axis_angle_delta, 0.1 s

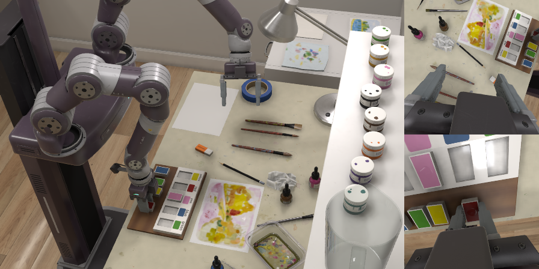R 245 -133 28, -1 0 -100, 4 -100 0, 27. L 474 171 235, 13 -51 -85, -97 -23 -1, 94. Base. Camera 853 -1153 1484, -26 66 -71, 95 30 -7

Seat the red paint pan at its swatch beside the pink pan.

right position: 0.1 0.1 1.7; rotation: -0.60 0.78 0.19 0.1; gripper: 1.9
left position: 0.0 0.0 0.0
base: 0.0 0.0 0.0
